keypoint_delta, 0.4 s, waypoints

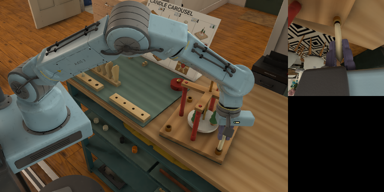R 252 596 504, -1 98 -18, 100 0 -4, 12. Base. Camera 710, 1 65 76, 100 -1 0

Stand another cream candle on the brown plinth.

R500513501512501499488501500
